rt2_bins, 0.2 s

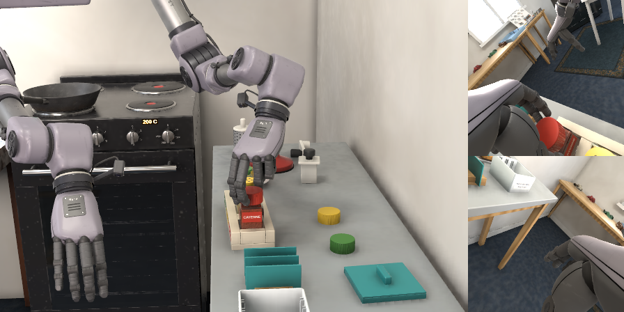R 621 42 861, 0 0 -100, 100 0 0, 96, tips 15 -12 123, 26 105 124, 5 106 125, -16 106 122, -40 102 103. L 539 341 939, -1 0 -100, -69 72 1, 53, tips 16 -12 125, 24 -81 125, 5 -80 125, -11 -41 60, -27 -38 54. Base. Camera 1597 6 1352, -92 26 -30, 28 96 -2

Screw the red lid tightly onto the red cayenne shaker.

0 128 128 128 128 128 128 0 128 128 128 128 128 128 128 128 128 128 128 128 128 128 128 128 127 129 129 127 212 110 128 128 128 128 128 128 128 128 128 128 129 130 128 129 130 128 128 128
